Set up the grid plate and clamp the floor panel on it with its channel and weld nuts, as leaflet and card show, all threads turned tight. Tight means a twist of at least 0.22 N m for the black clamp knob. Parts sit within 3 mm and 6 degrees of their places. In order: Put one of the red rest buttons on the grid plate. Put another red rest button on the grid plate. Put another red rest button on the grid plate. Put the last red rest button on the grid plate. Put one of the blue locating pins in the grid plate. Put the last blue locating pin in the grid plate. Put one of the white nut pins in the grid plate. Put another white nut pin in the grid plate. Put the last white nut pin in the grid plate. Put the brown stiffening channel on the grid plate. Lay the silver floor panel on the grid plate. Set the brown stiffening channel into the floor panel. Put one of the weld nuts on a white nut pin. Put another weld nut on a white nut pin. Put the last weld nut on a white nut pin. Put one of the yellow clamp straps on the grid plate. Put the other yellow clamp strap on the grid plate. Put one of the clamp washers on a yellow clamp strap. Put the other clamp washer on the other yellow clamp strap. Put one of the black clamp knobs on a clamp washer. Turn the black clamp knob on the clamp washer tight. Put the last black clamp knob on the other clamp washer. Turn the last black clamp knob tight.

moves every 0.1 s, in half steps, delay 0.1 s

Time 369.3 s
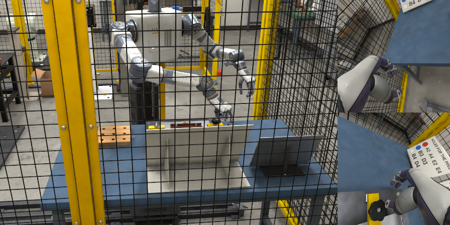C525 R565705665500600500590500457035t515529622i524578625m506578625r490540566l479539560e462635662 L610699747495600496435499576035t515478624i524428625m506428625r490460566l478461559e572661847

R489504565500468502500t497486501
R521502563502468502500t502489501
R540502548502470500500t506494501e541486510
R551502523502470500500t509500501e549484514
R550502495500470500500t508508501
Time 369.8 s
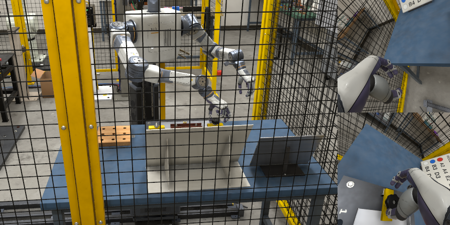C525 R565705677500600500598500481059t508505623i524578625m506578625r490540566l479539560e464634662 L610699748495600496435500576035t515478624i524428625m506428625r490460566l478461559e572661847

R537502470500470500500t503512501
R516502453500470500500t497514501
R487502449500470500500t493511500
R462504458500468498500t487503500
R443506485500468500500t489496500
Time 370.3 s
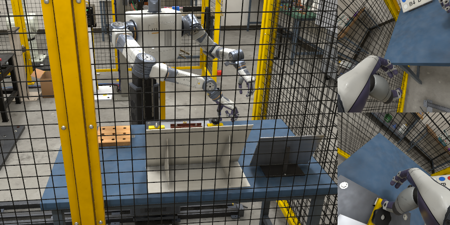C525 R573705673500600500600500507040t523523624i524578625m506578625r490540566l479539560e470632664 L610699748495600496435500576035t515478624i524428625m506428625r490460566l478461559e572661847

R439506515500468500500t492489501
R454504544502468500500t497487501e469504490
R473504563502470502500t503489501
R500502576502470502500t507494501
R522502577502470502500t510500501
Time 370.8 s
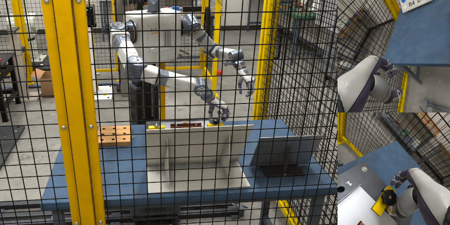C525 R561706677500600499593500536054t505510624i524578625m506578625r490540566l479539560e462634662 L610699748495600496435500576035t515478624i524428625m506428625r490460566l478461559e572661847

R551500552502468502500t512506501
R567500511500468502500t508511500
R556500467500470500500t502506500
R529500440500470500500t498504500
R487500433502470500500
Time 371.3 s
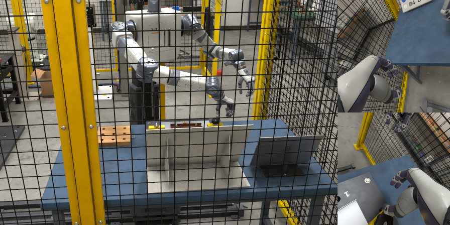C525 R573706681500600500580500560049t517514624i524578625m506578625r490540566l479539560e478638671 L610699748495600496435500576035t515478624i524428625m506428625r490460566l478461559e572661847

R453500442500470500500t498501500
R431502473500470498500t499500500e457498472
R426504504500472500500e444500467
R451504513500482500500
R480502507
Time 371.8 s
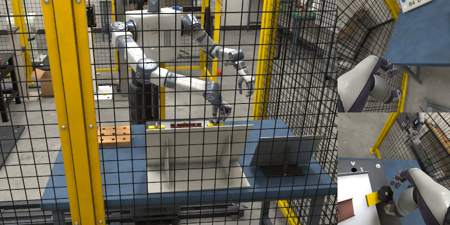C525 R562706673500600500564500577048t515515624i524578625m506578625r490540566l479539560e472639668 L610699748495600496435500576035t515478624i524428625m506428625r490460566l478461559e572661847

hold
hold
hold
R500500500500522500500
R498498500500540500500
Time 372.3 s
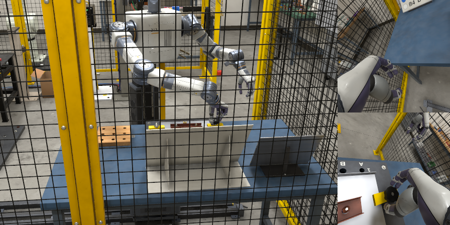C525 R559706674500600500561500579048t515515624i524578625m506578625r490540566l479539560e470639667 L610699748495600496435500576035t515478624i524428625m506428625r490460566l478461559e572661847

R498498500500532500500
hold
hold
hold
hold
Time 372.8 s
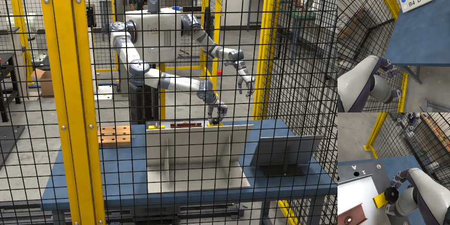C525 R559706674500600500575500566048t515515624i524578625m506578625r490540566l479539560e465639664 L610699748495600496435500576035t515478624i524428625m506428625r490460566l478461559e572661847

Rt500505500i500495500m500495500
hold
Rt500505500i500495500m500495500
Rt500504500i500495500m500495500
Rt500499500i500495500m500495500
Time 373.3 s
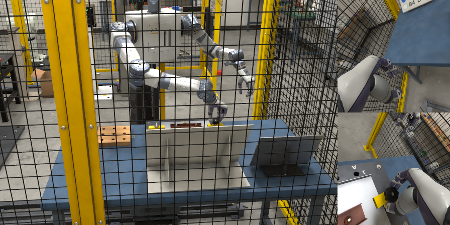C525 R559706674500600500575500566039t515519625i524573625m506573625r490540566l479539560e465639664 L610699748495600496435500576035t515478624i524428625m506428625r490460566l478461559e572661847

Ri500495500m500495500
Rt500502500i500499500m501500500
Rt501516497i499495499m500495498r500500498l500501498
Rt502529492i498489497m500490496r500500497l500500497
Rt503536488i498484495m499485494l501500497
R500500500500504500500t502533489r500500497l501500497
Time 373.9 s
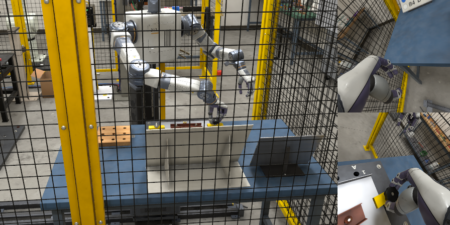C525 R559706674500600500575500566033t516522624i524570625m506570625r490540564l479539557e465639664 L610699748495600496435500576035t515478624i524428625m506428625r490460566l478461559e572661847

R500500500500528500500t501526492i498486496m500486495r500500497
R500500498500552500500t501524493i498488497m500488496l501500498e469476480
R500500498500564500500t503526493i498488497m500487496r500500497l500500498
R502500496500566500500t506529491i498486496m499485495l500500498e475474483
R502500496500566500500t509534488i497484495m499482493r500501497l500500498
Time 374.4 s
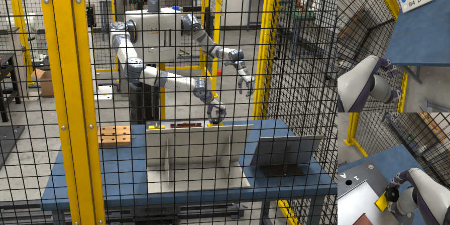C525 R559706675500600500593500536032t511523624i525568625m507571625r490540560l479539554e460635661 L610699748495600496435500576035t515478624i524428625m506428625r490460566l478461559e572661847

R500502496500566500500l500501498
R500502496500568500500t511534488
R500500494500568500500t513534488m498481493r499501498
R500500494500578500500
R500500494498592502500t516533488l500501499
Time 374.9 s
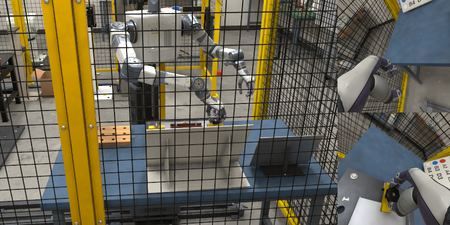C525 R559706675500600501596500473031t508524623i525567625m508571625r490541557l479540552e458637661 L610699748495600496435500576035t515478624i524428625m506428625r490460566l478461559e572661847

R498500494498602502500
R498502492498606502500t518533488r500502499l500501499
R496502490500606500500t520533488m497479492e562536545
R494500490500606502500e569526549
R490500491498598502500t524534487m497478491e569522551
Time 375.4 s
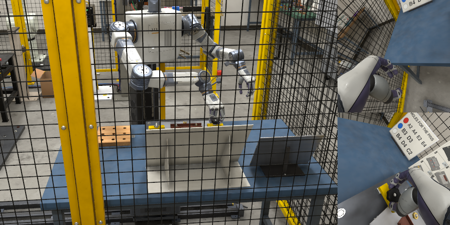C525 R561706675502600501542500409029t505524623i525564624m508573626r490543556l478541551e470648671 L610699748495600496435500576035t515478624i524428625m506428625r490460566l478461559e572661847

R488502491498586504500
R484502493500560504500
Rt509530489m496480493
Rt494516494
Rt492506499i498491498m497480494
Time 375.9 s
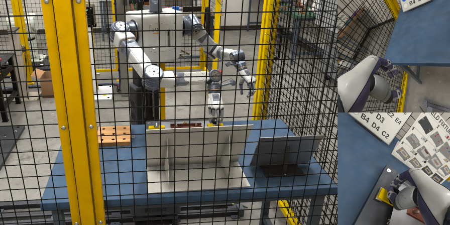C525 R563706674502600500505500400000t527550615i523558622m508569624r490543556l478541551e479650678 L611700748494600496435499576035t515478624i524428625m506428625r490460566l478461559e572661847

R472500503t495506499
Rt494499502i499496499m498485495r500500501l500500501
Rt491482506i501508501m499498498r500497503l501498505
Rt489469507i501517501m498508499r500498506
Rt488465507i501519501m498510499r500498509l501498507
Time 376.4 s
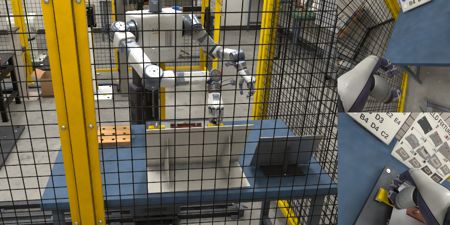C525 R562706673502600499504499400002t528549617i523561624m509569626r490541558l478540553e479650678 L611700748494600496435499576035t515478624i524428625m506428625r490460566l478461559e572661847

Rt487461507i501515501m498510500
Rt482458506i500507501m499505501
Rt479457503m500501500l500500501
Rt479475498
Rt496504500i500499500
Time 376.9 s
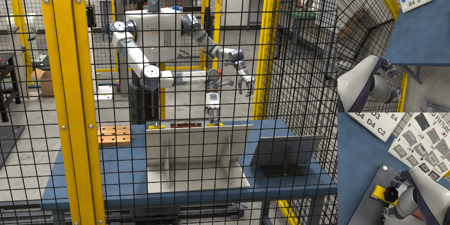C525 R559706674500600500502500400065t512498623i524579626m506579625r490540566l479539559e478651678 L610699748495600496435500576035t515478624i524428625m506428625r490460566l478461559e572661847

Rt503515502
Rt507516502
hold
Rt501504500
R500500500500498500500
